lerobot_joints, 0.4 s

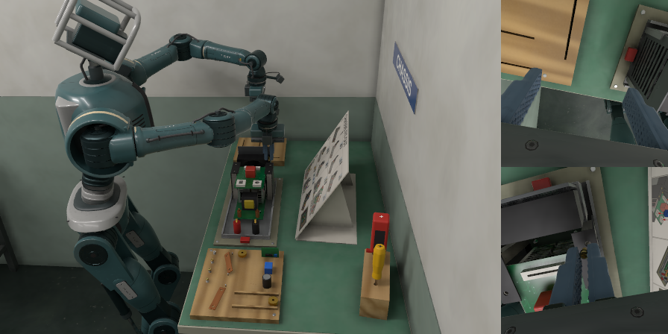R joints 89 -7 -101 53 -82 74 -17, 529 97 145, 3 12 -99, 97 -24 0, 8. L joints 101 49 -104 84 -82 85 -160, 524 298 215, 0 0 -100, -24 -97 0, 84. Torso joints 450. Base. Camera 308 -1383 995, 9 85 -51, 99 -13 -4
{"right_j1.pos": 88.8, "right_j2.pos": -6.6, "right_j3.pos": -100.9, "right_j4.pos": 53.3, "right_j5.pos": -82.3, "right_j6.pos": 73.8, "right_j7.pos": -17.3, "right_grip.pos": 8, "left_j1.pos": 100.7, "left_j2.pos": 49.0, "left_j3.pos": -103.5, "left_j4.pos": 84.5, "left_j5.pos": -82.5, "left_j6.pos": 85.1, "left_j7.pos": -159.5, "left_grip.pos": 77, "t1.pos": 450.1, "forward.pos": 0.0, "left.pos": 0.0, "turn_left.pos": 0.0}

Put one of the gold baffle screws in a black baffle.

{"right_j1.pos": 87.9, "right_j2.pos": -7.1, "right_j3.pos": -101.7, "right_j4.pos": 52.4, "right_j5.pos": -83.2, "right_j6.pos": 72.9, "right_j7.pos": -17.5, "right_grip.pos": 6, "left_j1.pos": 100.7, "left_j2.pos": 49.1, "left_j3.pos": -103.5, "left_j4.pos": 84.5, "left_j5.pos": -82.5, "left_j6.pos": 85.1, "left_j7.pos": -159.5, "left_grip.pos": 77, "t1.pos": 450.1, "forward.pos": 0.0, "left.pos": 0.0, "turn_left.pos": 0.0}
